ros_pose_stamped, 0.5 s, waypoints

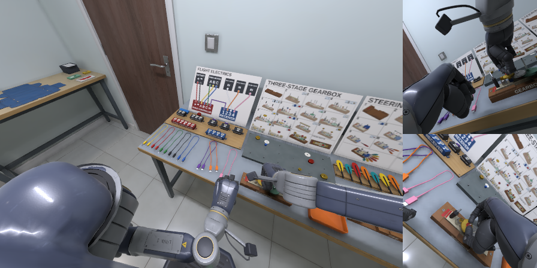R 442 -83 48, 2 0 -100, 98 19 2, 2, tips 17 34 107, 19 56 108, 6 45 64, -10 42 58, -22 41 52. L 373 18 70, 76 -7 -65, -65 -9 -75, 0, tips 21 -44 80, 18 -48 125, 6 -43 74, -10 -40 66, -22 -38 60. Base. Camera 106 35 572, 64 31 -70, 43 -90 0
right_pose: {position: {x: 0.4423, y: -0.0832, z: 0.0482}, orientation: {x: 0.637, y: 0.771, z: 0.007, w: 0.007}}
right_gripper: {position: 0.0016}
right_thumb: {thumb_x: 0.0174, thumb_y: 0.0337, thumb_z: 0.1066}
right_index: {index_x: 0.0187, index_y: 0.0561, index_z: 0.1082}
right_middle: {middle_x: 0.0063, middle_y: 0.0446, middle_z: 0.0642}
right_ring: {ring_x: -0.0098, ring_y: 0.0416, ring_z: 0.0579}
right_little: {little_x: -0.0218, little_y: 0.0414, little_z: 0.0518}
left_pose: {position: {x: 0.3732, y: 0.0179, z: 0.0695}, orientation: {x: -0.661, y: 0.621, z: -0.333, w: 0.258}}
left_gripper: {position: 0.0000}
left_thumb: {thumb_x: 0.0208, thumb_y: -0.0439, thumb_z: 0.0803}
left_index: {index_x: 0.0176, index_y: -0.0483, index_z: 0.1246}
left_middle: {middle_x: 0.0062, middle_y: -0.0431, middle_z: 0.0742}
left_ring: {ring_x: -0.0099, ring_y: -0.0404, ring_z: 0.0662}
left_little: {little_x: -0.0223, little_y: -0.0383, little_z: 0.0601}
base: {forward: 0.0000, left: 0.0000, turn_left: 0.000}

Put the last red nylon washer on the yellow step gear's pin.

right_pose: {position: {x: 0.4423, y: -0.0832, z: 0.0484}, orientation: {x: 0.637, y: 0.771, z: 0.007, w: 0.008}}
right_gripper: {position: 0.0065}
right_thumb: {thumb_x: 0.0177, thumb_y: 0.0296, thumb_z: 0.1072}
right_index: {index_x: 0.0185, index_y: 0.0607, index_z: 0.1084}
right_middle: {middle_x: 0.0063, middle_y: 0.0441, middle_z: 0.0650}
right_ring: {ring_x: -0.0099, ring_y: 0.0417, ring_z: 0.0579}
right_little: {little_x: -0.0215, little_y: 0.0414, little_z: 0.0517}
left_pose: {position: {x: 0.3733, y: 0.0179, z: 0.0695}, orientation: {x: -0.661, y: 0.621, z: -0.333, w: 0.258}}
left_thumb: {thumb_x: 0.0214, thumb_y: -0.0444, thumb_z: 0.0809}
left_index: {index_x: 0.0169, index_y: -0.0492, index_z: 0.1251}
left_middle: {middle_x: 0.0061, middle_y: -0.0428, middle_z: 0.0748}
left_ring: {ring_x: -0.0099, ring_y: -0.0406, ring_z: 0.0661}
left_little: {little_x: -0.0224, little_y: -0.0386, little_z: 0.0606}
